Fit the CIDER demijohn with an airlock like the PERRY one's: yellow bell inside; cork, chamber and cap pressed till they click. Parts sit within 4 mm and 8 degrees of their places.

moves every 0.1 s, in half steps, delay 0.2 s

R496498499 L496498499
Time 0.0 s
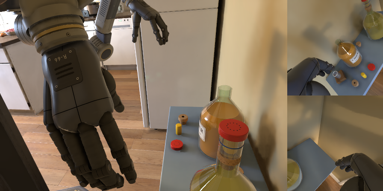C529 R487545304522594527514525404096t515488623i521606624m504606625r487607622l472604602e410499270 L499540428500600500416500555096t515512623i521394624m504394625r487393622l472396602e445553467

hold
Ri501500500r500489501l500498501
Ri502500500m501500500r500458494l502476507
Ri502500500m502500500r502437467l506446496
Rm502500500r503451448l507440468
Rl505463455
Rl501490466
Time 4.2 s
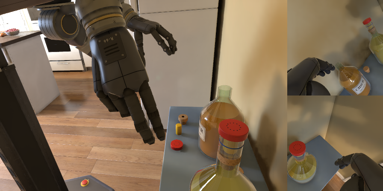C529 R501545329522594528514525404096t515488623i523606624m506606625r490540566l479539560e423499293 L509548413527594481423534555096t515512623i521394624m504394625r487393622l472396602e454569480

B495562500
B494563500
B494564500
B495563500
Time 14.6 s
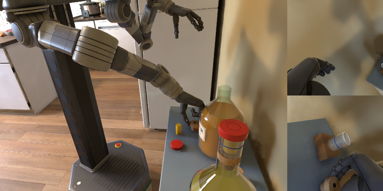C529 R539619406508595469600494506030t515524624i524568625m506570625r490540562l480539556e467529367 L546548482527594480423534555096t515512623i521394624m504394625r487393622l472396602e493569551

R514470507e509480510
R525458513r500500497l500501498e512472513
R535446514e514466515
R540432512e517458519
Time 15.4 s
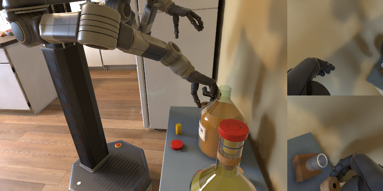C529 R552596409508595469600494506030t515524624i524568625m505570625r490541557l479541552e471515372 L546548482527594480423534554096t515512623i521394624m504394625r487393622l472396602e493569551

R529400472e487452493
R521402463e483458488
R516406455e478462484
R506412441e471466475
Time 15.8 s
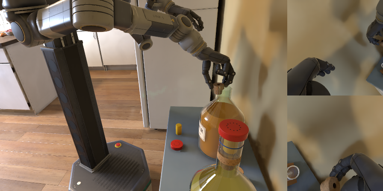C529 R559574403508595469600493507030t515524624i524568625m505570625r490543556l478542551e468505370 L546548482527594480423534554096t515512623i521394624m504394625r487393622l472396602e493569551

R493422428e463472466
R482442424e458476462
R472468429e456484461
R469488443e461494465
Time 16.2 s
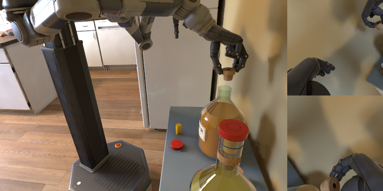C529 R558557387508595469600493506030t515524624i524568625m505570625r490543556l478542551e460498364 L546548481527594480423534555096t515512623i521394624m504394625r487393622l472396602e493569551

R476500460e473500476
R485504478
R493502491
R496500499
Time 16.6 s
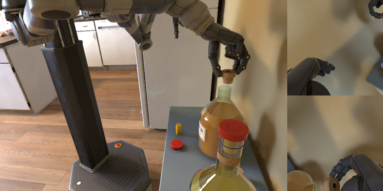C529 R554557379508595469600493506030t515524624i524568625m505570625r490543556l478542551e454497358 L546548481527594480423534554096t515512623i521394624m504394625r487393622l472396602e493569551

hold
hold
R496508501506500502500
R495516502512500502500
R496516501
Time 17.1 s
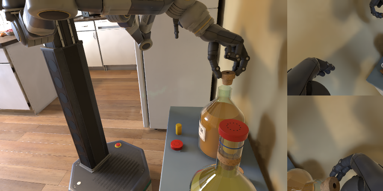C529 R554558379508595471600494506030t515524624i524568625m505570625r490543556l478542551e454497358 L546548482527594480423534554096t515512623i521394624m504394625r487393622l472396602e493569551

R496512499502500501500
R496512501
R496512501
R498510499
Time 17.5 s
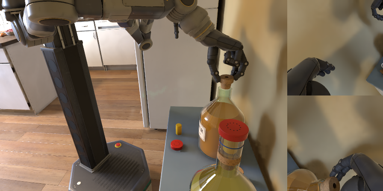C529 R553561379507596474600495506030t515524624i524568625m505570625r490543556l478542551e454500357 L546548482527594480423534555096t515512623i521394624m504394625r487393622l472396602e493569551

R498506499
hold
hold
hold
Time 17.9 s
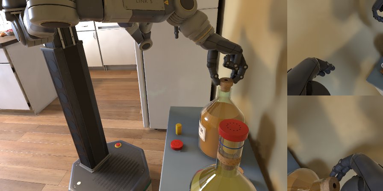C529 R554563380507596474600495506030t515524624i524568625m505570625r490543556l478542551e454501357 L546548482527594480423534555096t515512623i521394624m504394625r487393622l472396602e493569551

R496506499
R496514499
R498516499
R498514499e503500503
R498516499e503500503
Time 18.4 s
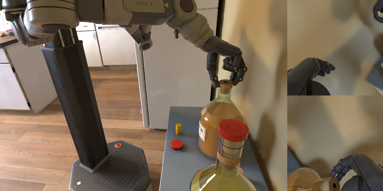C529 R554566380507596474600495506030t515524624i524568625m505570625r490543556l478542551e454502356 L546548482527594480423534555096t515512623i521394624m504394625r487393622l472396602e493569551

R496522501t505536486e504512499
R496526499e504514499
R496530499e504516499
R498528499e504514499
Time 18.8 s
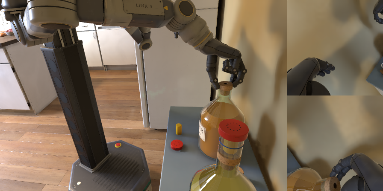C529 R553567380508596474600493506030t514524624i524568625m505570624r490543556l478542551e455502357 L545548482527594480423534554096t515512623i521394624m504394625r487393622l472396602e493569551

hold
hold
hold
R496510499
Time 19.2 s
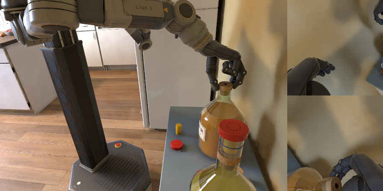C529 R553567380508596474600493506029t514524624i524567625m505570624r490543556l478542551e455503357 L545548482527594480423534554096t515512623i521394624m504394625r487393622l472396602e493569551

R496500499
R498496499t505535487
R498492499
R496492499
R498492499
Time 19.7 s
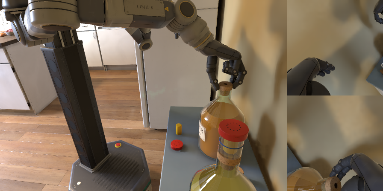C529 R554567380507596474600495506030t514524624i524567625m505569625r490543556l478542551e454502356 L546548481527594480423534555096t515512623i521394624m504394625r487393622l472396602e493569551

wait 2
R498494499t501519495i499491498m500492497
R498496499t499500500i500499500m500499500
R498498499t500499500i500502500m500501500
Rt500498500i499503500m500503500
R496500501t500498500i500504500m500504500
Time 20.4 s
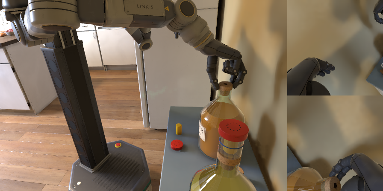C529 R554566379507596474600494506033t515521625i525569625m505570625r490543556l478542551e454502356 L546548482527594480423534554096t515512623i521394624m504394625r487393622l472396602e492569551

R496500501t500493499i500507500m500508500r500499502l500499501
R496492501t500493500i500508500m501506500r500497503l501497503
R497482501t500495500r500498506l500498505
R499472510502502501500t500499500r500499504
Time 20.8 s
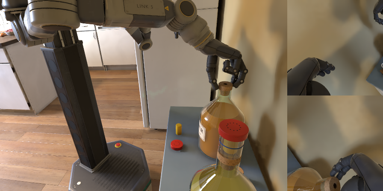C529 R554566379507596474600494506044t515516624i524575625m505577625r490542557l478541551e454502356 L546548482527594480423534555096t515512623i521394624m504394625r487393622l472396602e492569551

R500470523506502502500r500500503l500500502e509488512
R507492547508504501500r500500502l501500502e522492522
R514522570510506501500r500500502
R516544582512506502500r500500502l500500502
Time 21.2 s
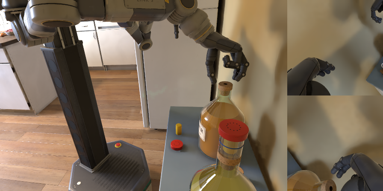C529 R554561383506597477600495505049t515514624i524579625m506578625r490540562l478539556e456500359 L546548481527594480423534555096t515512623i521394624m504394625r487393622l472396602e493569551

R514556581514508503500r500500502l500500502
R512564576514508503500r500500502e542536538
R511566572513508500500l501500502e537536538
R510570567513508500500e537542540
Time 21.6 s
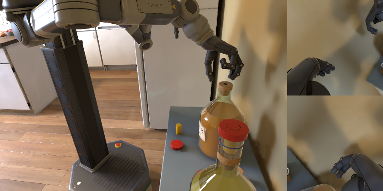C529 R558572401503599486600497499049t515514624i524579625m506579625r490540565l478539558e466507367 L546548482527594480423534555096t515512623i521394624m504394625r487393622l472396602e493569551

R511574561514506503500e533552539
R508572549512506502500e526550535
R505564534510506501500e517544525
R500548517506504500500e507530515
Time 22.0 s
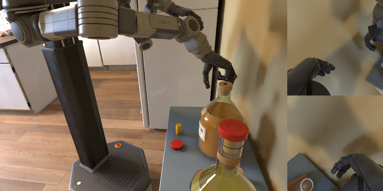C529 R561588416500600496600499493049t515514624i524579625m506579625r490540566l479539560e473517375 L546548482527594480423534554096t515512623i521394624m504394625r487393622l472396602e493569551

R497532508504502499500
R497514503
R497504501
hold
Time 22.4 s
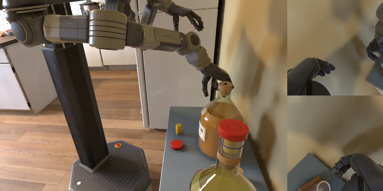C529 R561598420499600500600501490049t515514624i524579625m506579625r490540566l479539560e474522377 L546548482527594480423534554096t515512623i521394624m504394625r487393622l472396602e492569551

R498498499
R498502499
R499522497
R499546497
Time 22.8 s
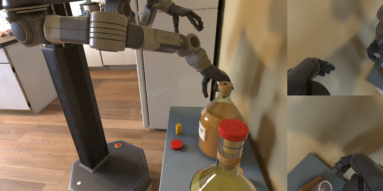C529 R562598420500600500600500490049t515514624i524579625m506579625r490540566l479539560e474522377 L546548482527594480423534554096t515512623i521394624m504394625r487393622l472396602e492569551

R498558499
R498556499e502530513
R496542499
R497524501
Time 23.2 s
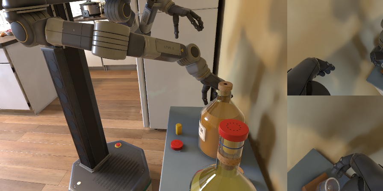C529 R562610419500600500600500490049t515514624i524579625m506579625r490540566l479539560e475529380 L546548482527594480423534555096t515512623i521394624m504394625r487393622l472396602e493569551

R497512501
hold
hold
hold
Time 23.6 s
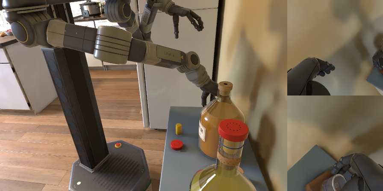C529 R562613420500600500600500490049t515514624i524579625m506579625r490540566l479539560e475531381 L546548482527594480423534555096t515512623i521394624m504394625r487393622l472396602e493569551

Rt500505500i500495500m500495500
hold
Rt500505500i500495500m500495500
Rt500504500i500495500m500495500
R496498499t500504500i500495500
Rt500504500i500495500m500495500
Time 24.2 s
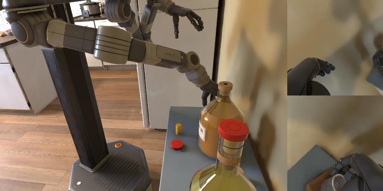C529 R562613420500600500600500490039t515519624i524573625m506573625r490540566l479539560e475531381 L546548482527594480423534555096t515512623i521394624m504394625r487393622l472396602e493569551

Rt500504500i500495500m501500500
R498498499t500499500i499495500
Rt501507499i499497499m500496499l500500499
Rt502522494i498491497m499489496r500500498l500500498
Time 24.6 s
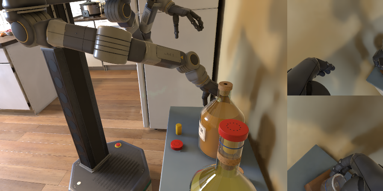C529 R562613419500600500600500490033t515521624i524568626m506571625r490540566l479539560e475531381 L546548482527594480423534555096t515512623i521394624m504394625r487393622l472396602e493569551

Rt503528492i498489497m499487496r500500497l500500497
Ri499488497r500500497
R498496499t502527492i499487496m500487496r500500497l501500497
R498490499i498486496m500486495r500500497
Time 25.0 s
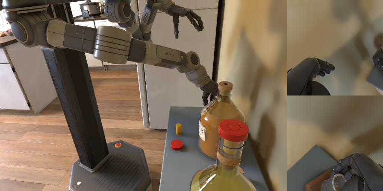C529 R562613419500600500600500490030t515523624i523568625m506569625r490540563l479539557e475531381 L546548482527594480423534555096t515512623i521394624m504394625r487393622l472396602e493569551

R498482499t502527492r500500497l501501498
R496474499501500498500t502529491i498486496r500500497l500500498
R496466501m500486495l500500498
R496458501t502530490i498485496r500501498l500500498e502476494
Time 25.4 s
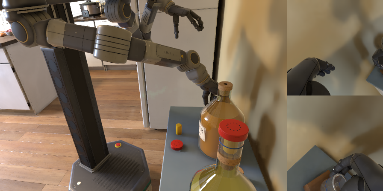C529 R562611419500600500600500490030t515523624i524567625m506569625r490540560l479540555e475529380 L546548482527594480423534555096t515512623i521394624m504394625r487393622l472396602e493569551

R498442495i498485495m500485494l500501498e498466489
R496424488t502531489r499501498e492456480
R493410478t503532489i498484495m499484494r499501499l500501499e489450477
R491408471t503533488l500501499e484450473
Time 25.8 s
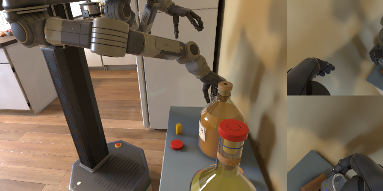C529 R562600419501600500600499490029t515523624i524567625m507569625r491541558l479540552e474521376 L546548482527594480423534555096t515512623i521394624m504394625r487393622l472396602e493569551

R488408466t504535487i497484495m499483493r500502499
R489408460i497483495m499482493
R488410456l500501500
R487414451i497482494e473462474
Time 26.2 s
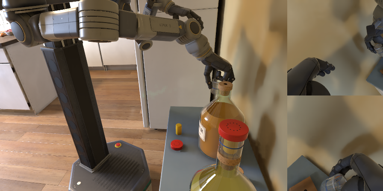C529 R560577411501600500600499490029t515524624i524567625m506569625r490543556l478541551e469511369 L546548482527594480423534554096t515512623i521394624m504394625r487393622l472396602e492569551

R487418447e474458478
R486420444
R486424438
R484430431
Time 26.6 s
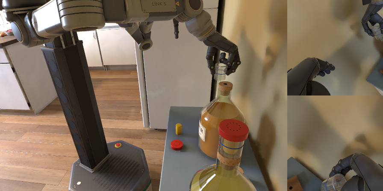C529 R558561401501600500600499490029t515524624i524567625m505569625r490543556l478542551e462503363 L546548482527594480423534555096t515512623i521394624m504394625r487393622l472396602e493569551

R483444428
R483464433e475488481
R486484444
R491496459
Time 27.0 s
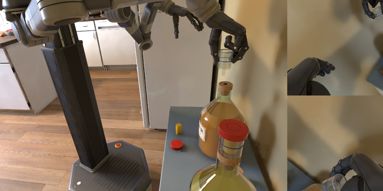C529 R555548386501600501600499490029t515524624i524567625m505569625r490543556l478542551e454499358 L546548482527594480423534555096t515512623i521394624m504394625r487393622l472396602e493569551

R494502475
hold
R496500499
hold
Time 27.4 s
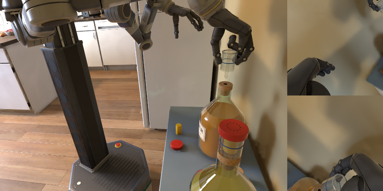C529 R553547379500600501600500490029t515524624i524567625m505569625r490543556l478542551e452500356 L546548481527594480423534555096t515512623i521394624m504394625r487393622l472396602e493569551

hold
R499510502
R499522502
R499522502
R497514501
